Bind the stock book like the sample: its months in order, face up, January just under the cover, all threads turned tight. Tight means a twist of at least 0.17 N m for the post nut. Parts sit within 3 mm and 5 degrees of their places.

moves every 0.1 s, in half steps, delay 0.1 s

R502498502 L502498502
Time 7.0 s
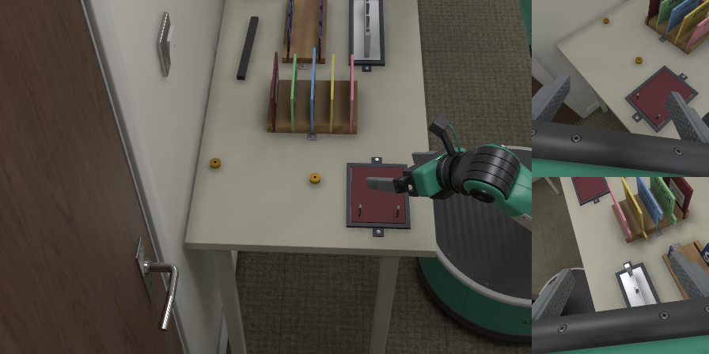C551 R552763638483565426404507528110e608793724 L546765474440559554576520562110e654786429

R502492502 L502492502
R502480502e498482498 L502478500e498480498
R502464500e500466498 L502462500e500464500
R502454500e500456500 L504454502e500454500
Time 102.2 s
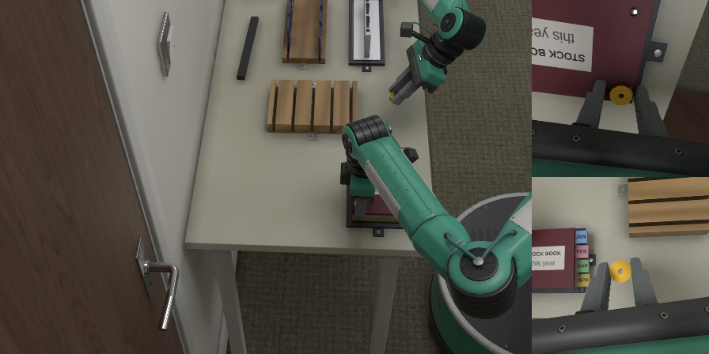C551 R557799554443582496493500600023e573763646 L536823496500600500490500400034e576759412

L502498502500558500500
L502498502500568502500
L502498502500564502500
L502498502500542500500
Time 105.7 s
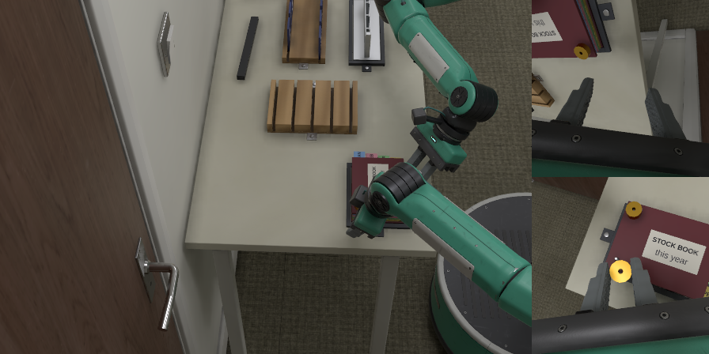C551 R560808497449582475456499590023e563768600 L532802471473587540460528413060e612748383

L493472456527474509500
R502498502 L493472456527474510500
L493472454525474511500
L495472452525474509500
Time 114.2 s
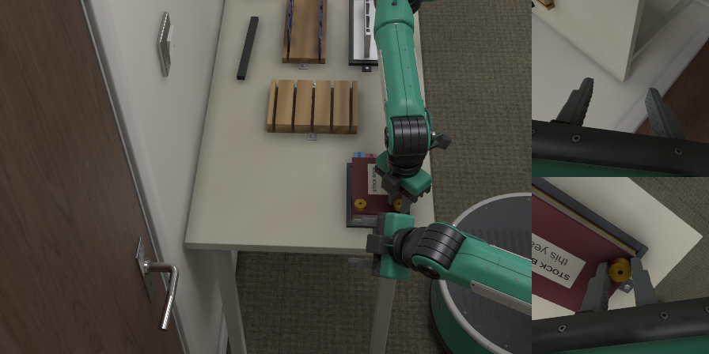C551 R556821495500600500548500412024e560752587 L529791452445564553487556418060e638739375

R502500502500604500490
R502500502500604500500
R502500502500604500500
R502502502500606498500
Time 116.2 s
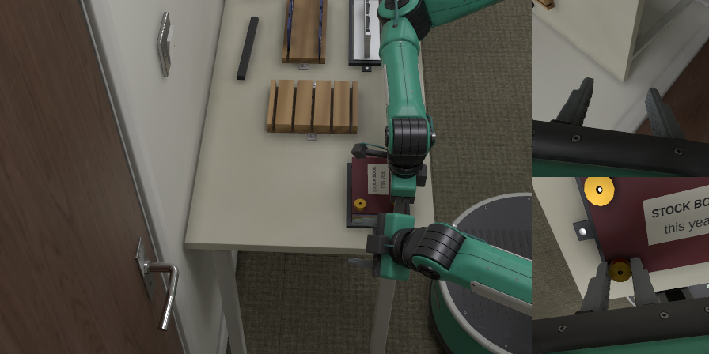C551 R556821495500600500520500598024e565773587 L529791452445564553487556418060e638739375

R502502504500606498500
R502502504500604498500
R502502504502604498500
R502502504502598498500
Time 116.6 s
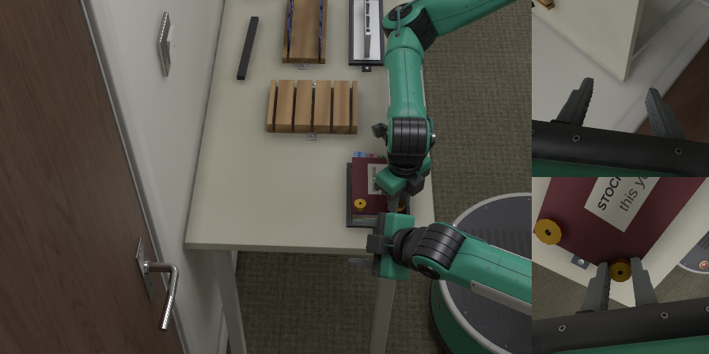C551 R556821495500600500584500555024e568780586 L529791452445564553487556418060e638739375

R502502504502562500500
hold
hold
hold
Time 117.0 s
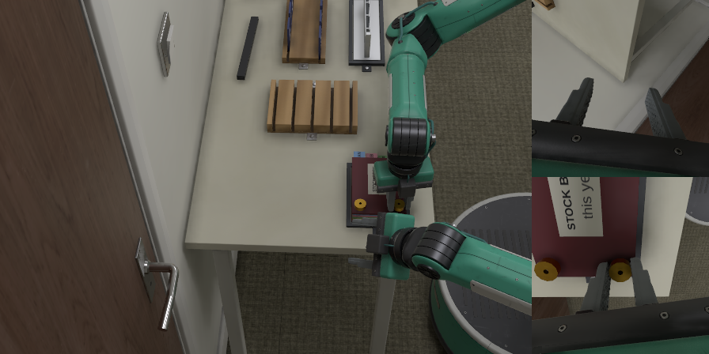C551 R556821495500600500599500511023e571784585 L529791452445564553487556418060e637739375

R502502504500454500510
R502500504500406500500
R502500504500388500500
R502496502500388500500
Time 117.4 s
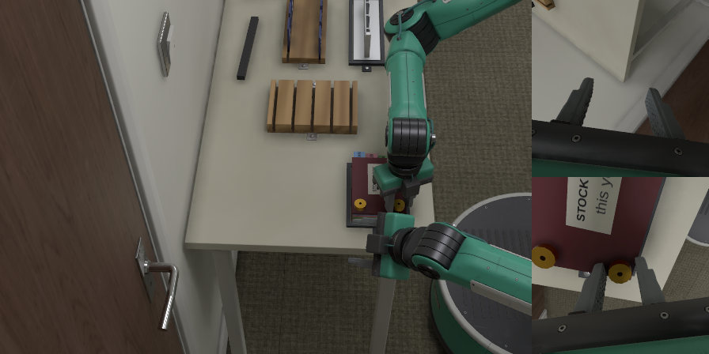C551 R556822495500600500590500543033e569781586 L529791452445564553487556418060e637739375

R502496500500388500500
R502496500498388500500e488474501
R502496502498390500500
R502498502500390500500
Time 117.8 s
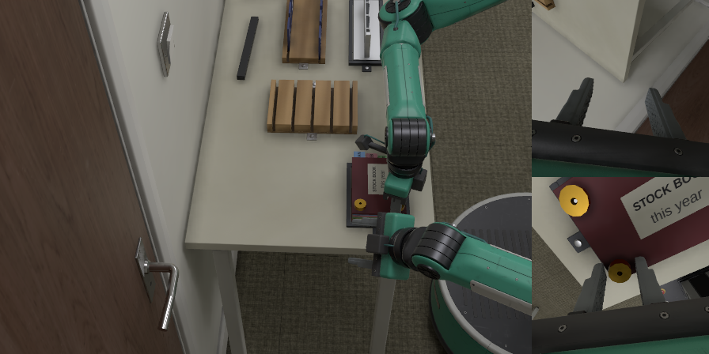C551 R556821495500600500528500596033e565774587 L529791452445564553487556418060e638739375

R502496500500388502500
R502496500498388502500
R502496502498388500500
R500498502500390500500
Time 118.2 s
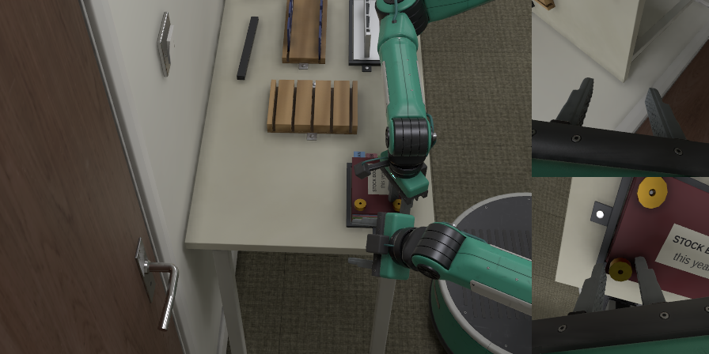C551 R556821495499600500447500585033e563767588 L529791452445564553487556418060e638739375

R502498502500390500500
R502496502500388500500e496484498
R502496502498388500500
R502498502498390500500
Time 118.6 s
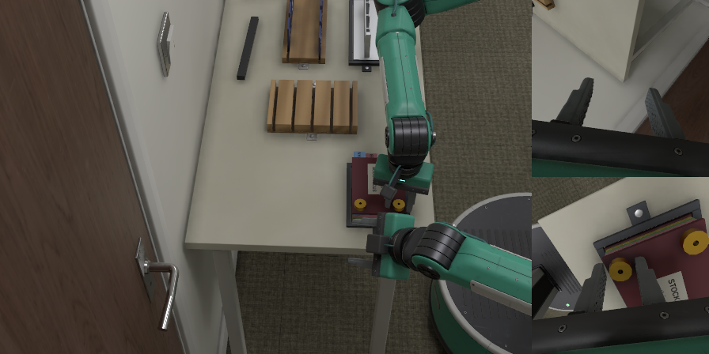C551 R556821495500600500402500518033e561762588 L529791452445564553487556418060e638739375

R502498502500390500500
R502498500500388500500
R502498500500388500500
R502498502498390500500
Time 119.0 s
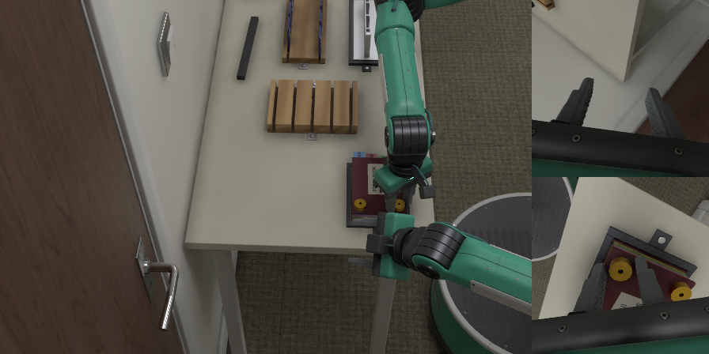C551 R556821495500600500421500439033e560758587 L529791452445564553487556418060e638739375

R502498502498388500500
R502498502500388502500
R502498502500388502500
R502498502500390500500e500494496
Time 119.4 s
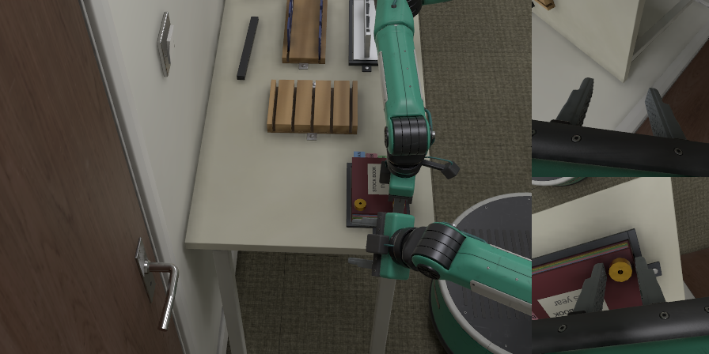C551 R556821495500600500492500400033e560754587 L529791452445564553487556418060e638739375

R502498502500390500500
R502498502500390500500
R502498502500388500500
R500498502500396500500
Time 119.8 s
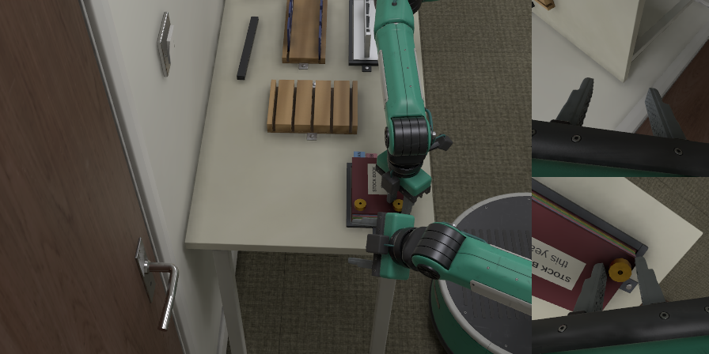C551 R556821495500600500576500435033e559751586 L529791452445564553487556418060e638739375

R500498502500436500500
R502498502498476500500
hold
hold
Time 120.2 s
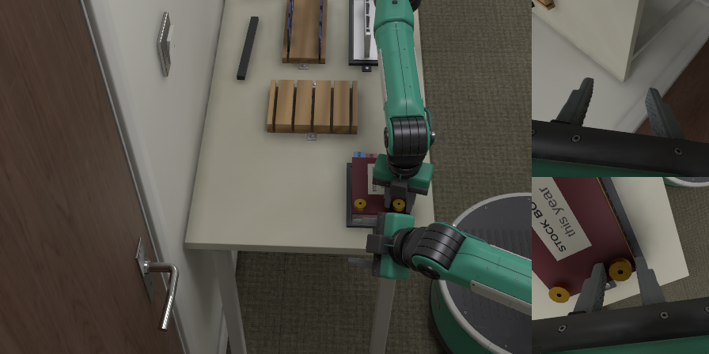C551 R556821495501600500595499469033e559750586 L529791452445564553487556418060e638739375

R502498500500548500484
R502498500502594500500
R502498502502610500500
R502500502500610500500e502516504
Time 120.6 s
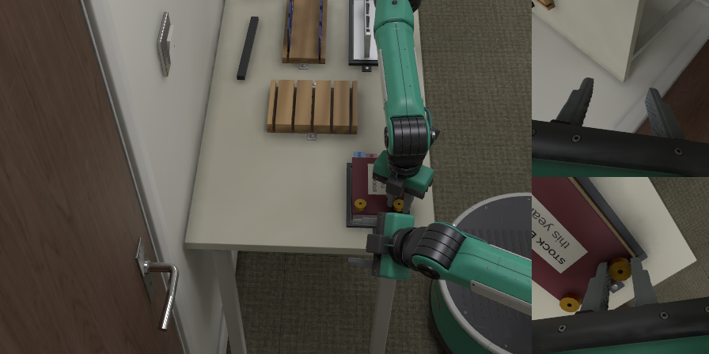C551 R556821495501600500579500439023e559751586 L529791452445564553487556418060e638739375

R502500502500612500500
R502500502500612500491
R502500502500612500500
R502500502500612500500
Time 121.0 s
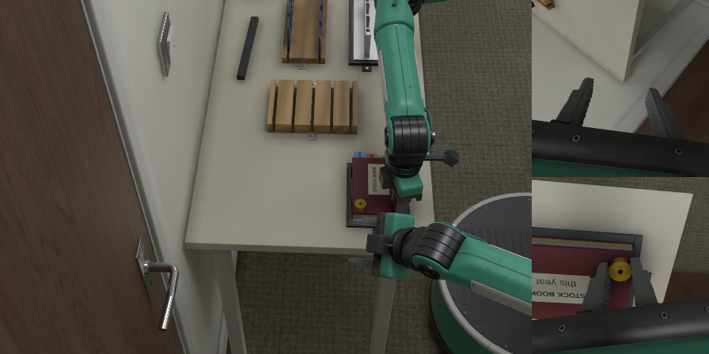C551 R556821495500600500508500400023e560753587 L529791452445564553487556418060e638739375

R502500502500610500500e504522500
R502502502500610500500
R502502502500612498500
R502502502500612498500
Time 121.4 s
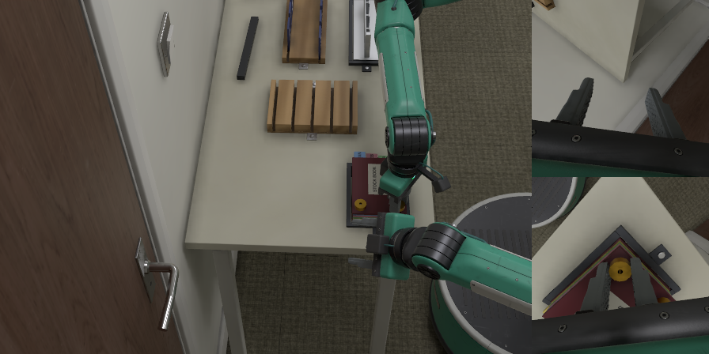C551 R556821495500600500432500427023e560757587 L529791452445564553487556418060e638739375

R502502502500612500500
R502502502500612500500
R502502502500612498500
R500502502500612498500e510532497
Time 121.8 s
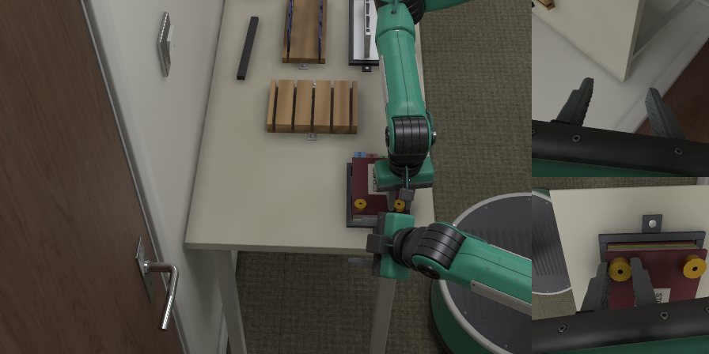C551 R556821495499600500400499502023e561761588 L529791452445564553487556418060e638739375

R500502502500610498500
R502502502500610500500
R502502504500612500500
R502502504500612498500
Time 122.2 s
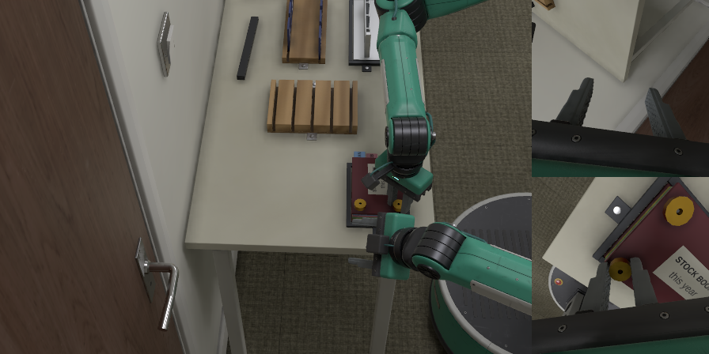C551 R556821495500600500434500576023e563766588 L529791452445564553487556418060e638739375

R502502504502612498500
R502502504502612498500
R502502504500610500500
R502502504502610500500
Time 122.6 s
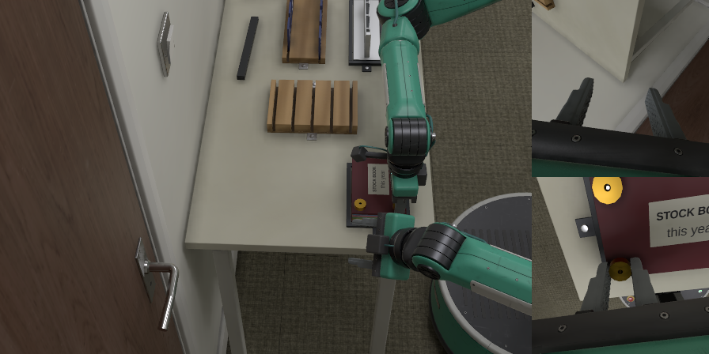C551 R556821495500600500513500599023e565772587 L529791452445564553487556418060e638739375

R502502504502612500500e518538491
R502502504500612498500
R502502504500612498500
R502502504502604498500
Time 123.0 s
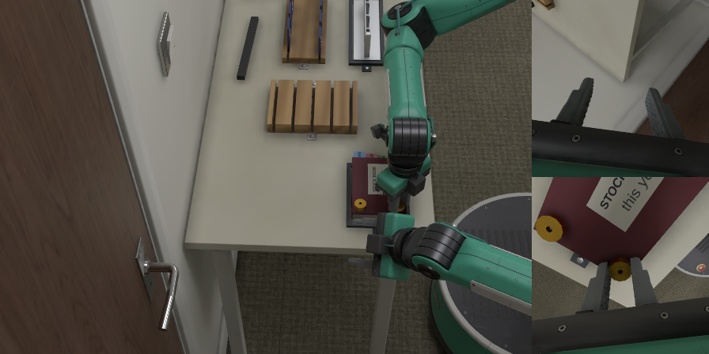C551 R556821495500600500582500557023e568779586 L529791452445564553487556418060e638739375

R502502504502564498500
R502502504502524500500
hold
hold
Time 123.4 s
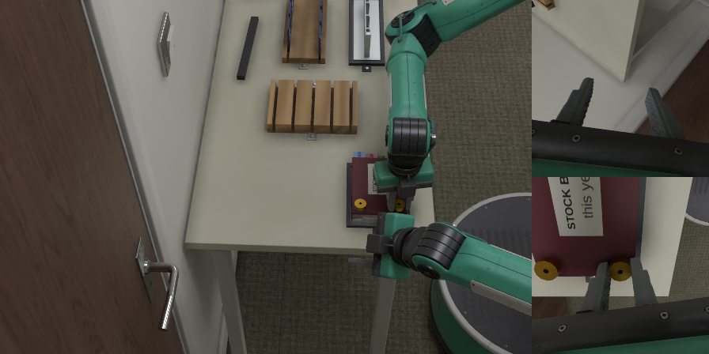C551 R556821495500600500599500510023e570783585 L529791452445564553487556418060e637739375

R502502504500452500511
R502502504500406500500
R500500504500388500500
R500496502500388500500
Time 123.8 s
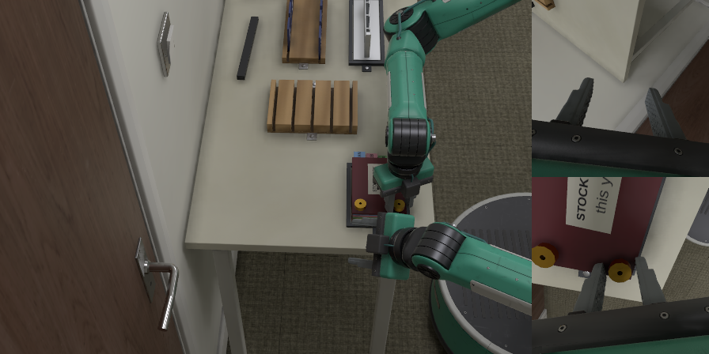C551 R556822495500600500590500543034e569780586 L529791452445564553487556418060e637739375

R502496502500388500500
R504496500500388500500
R502496500498388500500e490476501
R502496502498388500500
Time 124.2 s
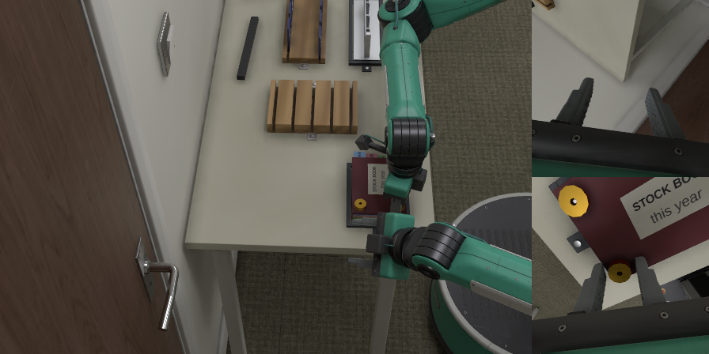C551 R556821495500600501528499596034e565772587 L529791452445564553487556418060e638739375

R502498502498390500500
R502496502500390502500
R502496502500388502500
R502498502498388500500
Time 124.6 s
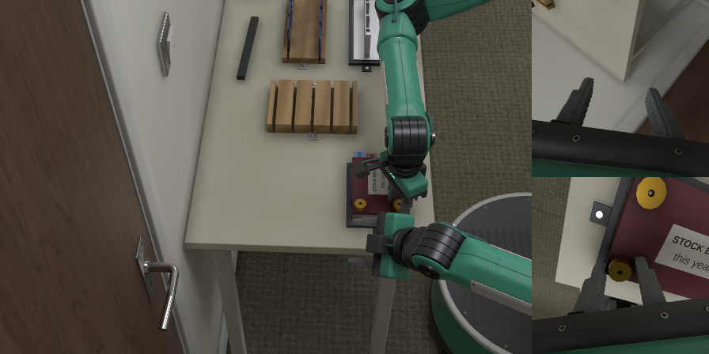C551 R556821495499600501439499579034e562765588 L529791452445564553487556418060e638739375

R500498500498390500500
R502498502500390500500
R502498502500388500500e498486496
R502498502500388500500
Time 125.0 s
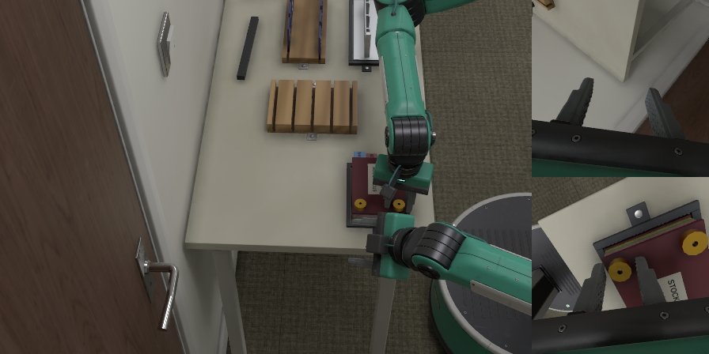C551 R556821495500600500402500518034e561761588 L529791452445564553487556418060e638739375

R502498500498390500500
R502498500498390500500
R502498502500388500500
R502498502500388502500
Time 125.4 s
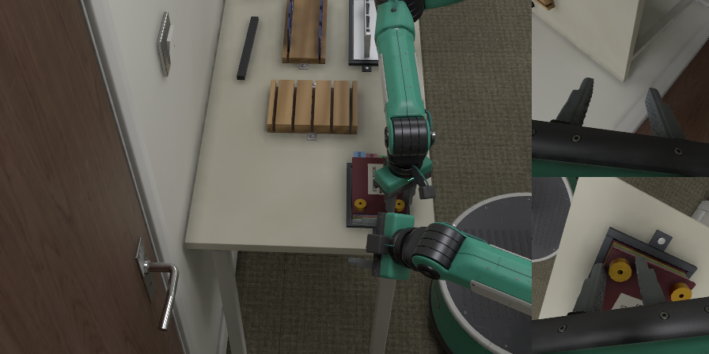C551 R556821495500600500427500431034e560756587 L529791452445564553487556418060e638739375

R502498502500388500500
R502498502500388500500
R502498502498390500500
R502498502500390500500e500496498
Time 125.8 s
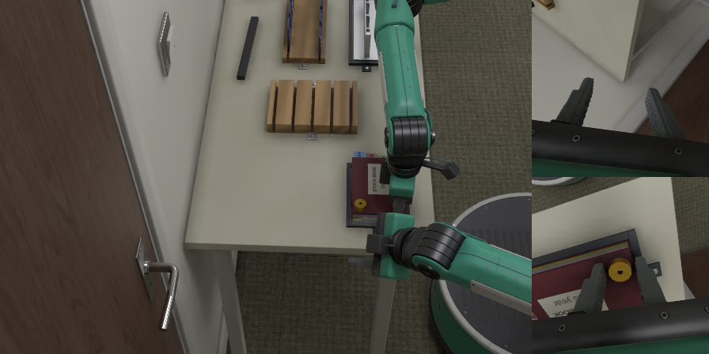C551 R556821495500600500493500400034e560754587 L529791452445564553487556418060e638739375

R500498502500390500500
R502498502500388500500
R502496502498388502500
R502498502498396502500
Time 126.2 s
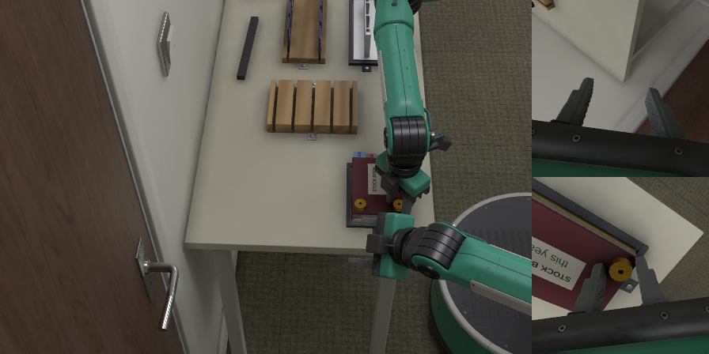C551 R555821495501600500569500427034e559752587 L529791452445564553487556418060e638739375

R502498502500436500500
R502498502500478500500
hold
R500498502500500500500
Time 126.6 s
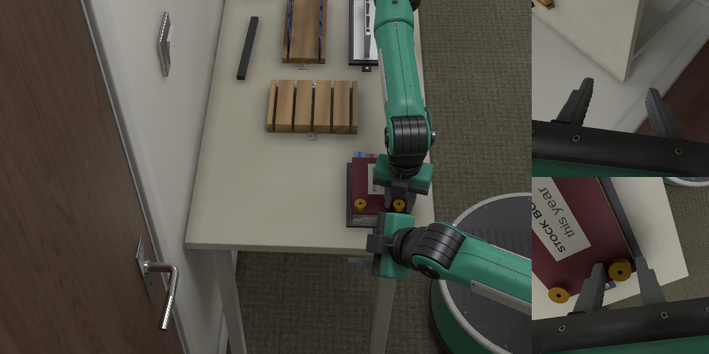C551 R556821495500600500595500469034e559750587 L529791452445564553487556418060e638739375

hold
hold
R504498502500546500483
R502498502500594500500
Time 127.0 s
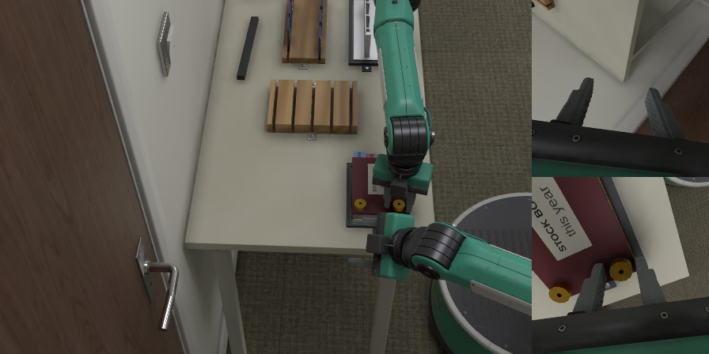C551 R555821495500600500595500469034e559750587 L529791452445564553487556418060e638739375

R502500502500610500500
R502500502500612500500
R502500502500612500500
R502500502500610500490
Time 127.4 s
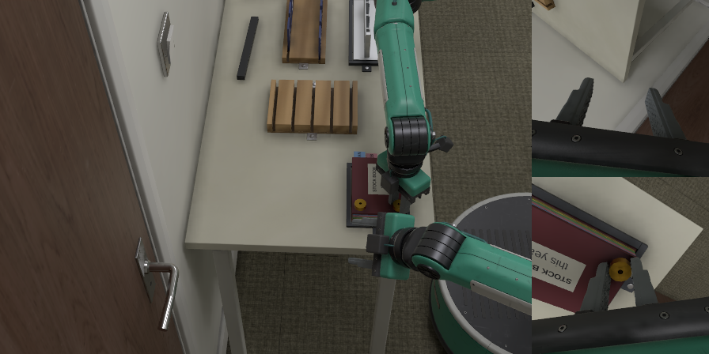C551 R556821495500600500548500412024e559752587 L529791452445564553487556418060e638739375

R502500502500610498500e504522498
R502500502500612498500
R502502502500612500500
R502502502500612500500
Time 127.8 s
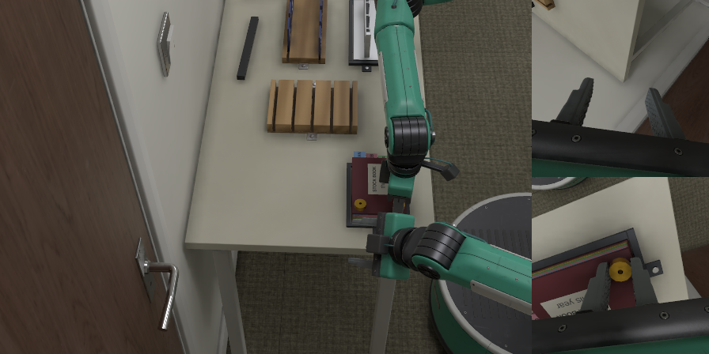C551 R556821495500600500467500406024e560755587 L529791452445564553487556418060e638739375

R502502502500612498500
R502502502500610498500
R502502502500610498500
R502502502500612500500
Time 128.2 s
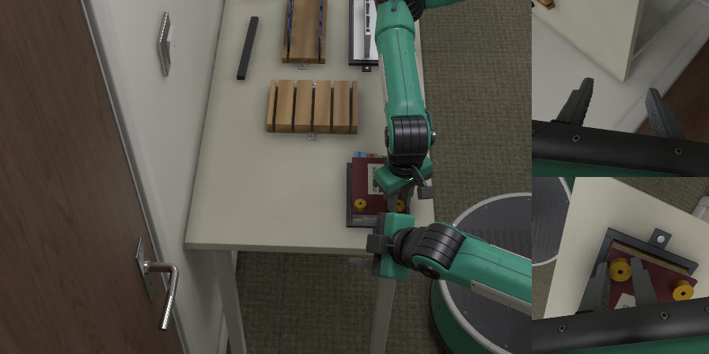C551 R556821495500600500408500461024e561758588 L529791452445564553487556418060e638739375

R502502502502612500500e508528496
R502502502502612498500
R502502502500612498500
R502502502500612500500
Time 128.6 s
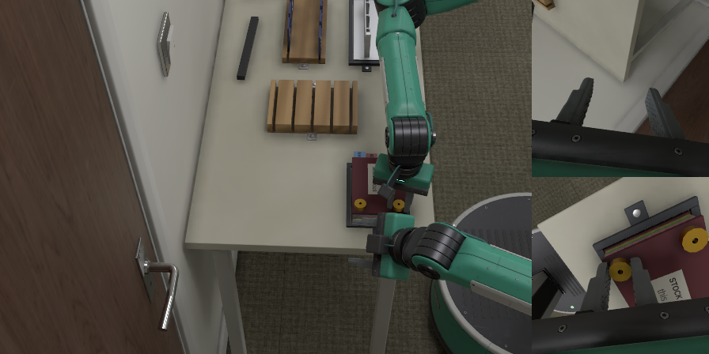C551 R556821495500600500415500552023e562765588 L529791452445564553487556418060e638739375

R502502502500610500500
R502502502500610500500
R502502504500612500500
R502502504500612500500
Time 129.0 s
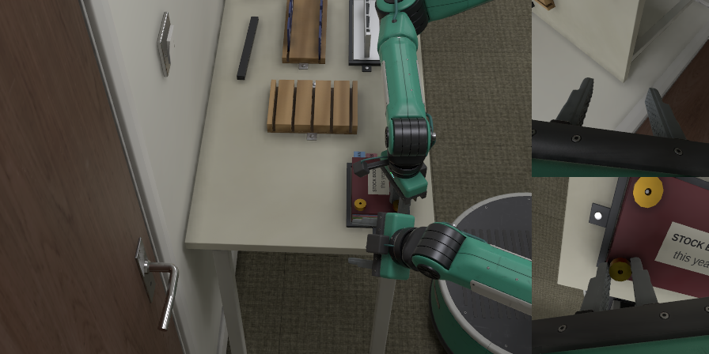C551 R556821495500600500471500596023e563768588 L529791452445564553487556418060e638739375

R502502504500612498500
R502502504500612498500e516538493
R502502504500612500500
R502502504502612500500
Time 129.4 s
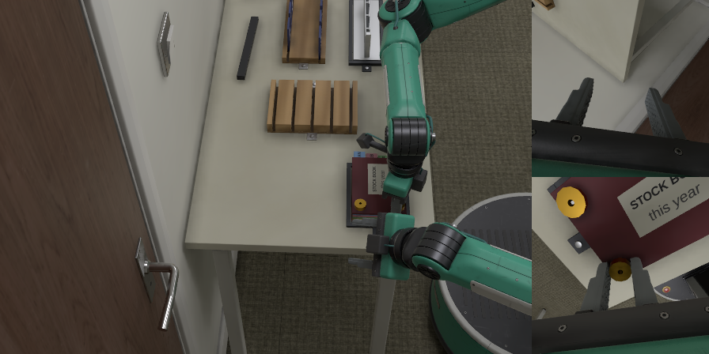C551 R556821495500600500560500580023e567777587 L529791452445564553487556418060e638739375

R502502504502610498500
R502502504502604498500
R502502504500566498500
hold
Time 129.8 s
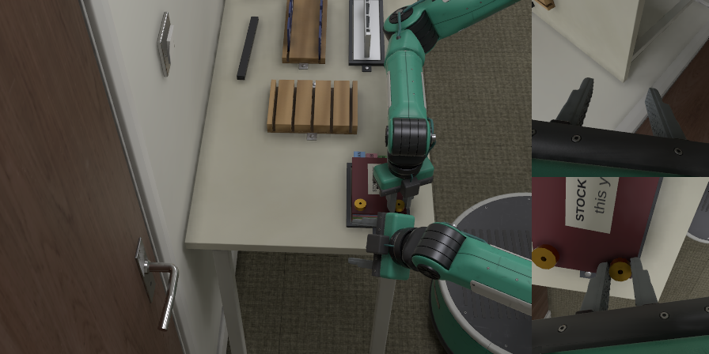C551 R556821495500600500599500515023e570783586 L529791452445564553487556418060e638739375

hold
R502502504502500500500
hold
hold
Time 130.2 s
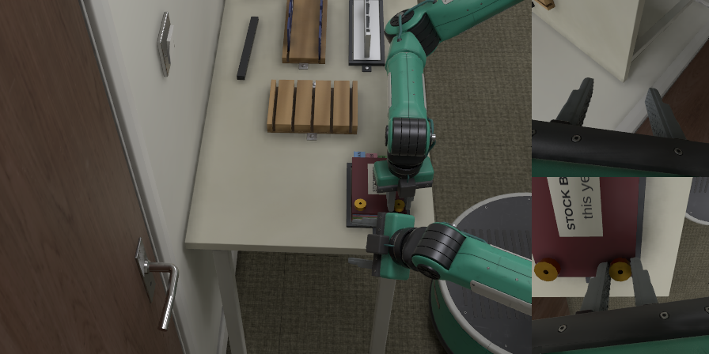C551 R556821495500600500599500511023e570783585 L529791452445564553487556418060e638739375

R502502504500452500510
R502502504500406500500
R502500502500390500500
R502496500500388500500e486470501
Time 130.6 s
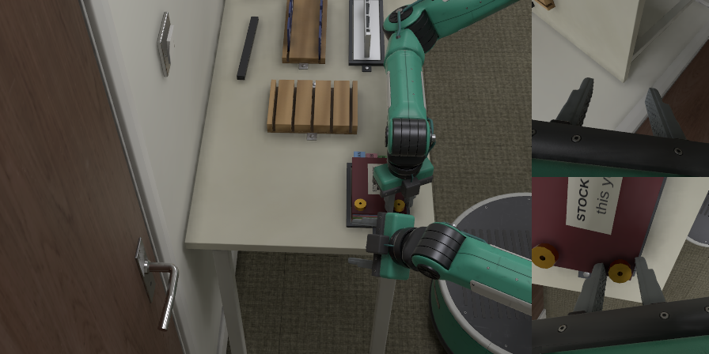C551 R556822495500600500590500543033e568780586 L529791452445564553487556418060e637739375

R502496502500388500500
R502496502498388500500
R500496502498390500500
R500496502500390502500
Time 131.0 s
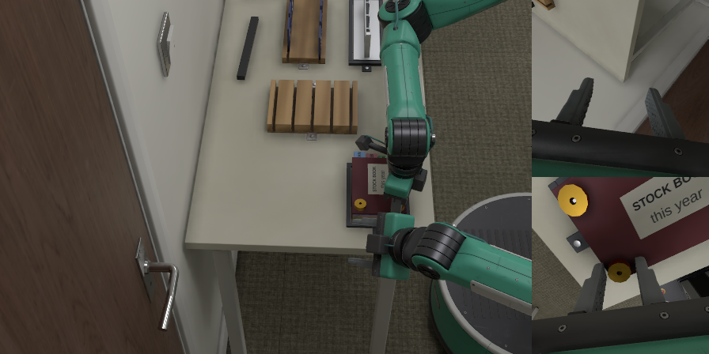C551 R556822495500600500528500596033e565773587 L529791452445564553487556418060e638739375

R502496500500388502500
R504496500498388500500
R502498502498390500500
R502498502500390500500e496484498
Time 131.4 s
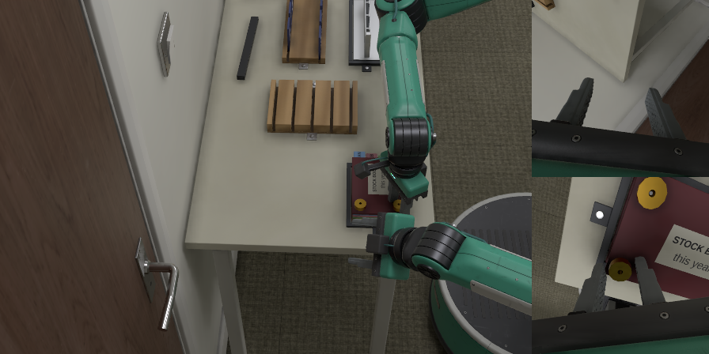C551 R556821495500600500439500579033e562765588 L529791452445564553487556418060e638739375

R502498502500388500500
R502498500500388500500
R500498502500390500500
R502498502498390500500
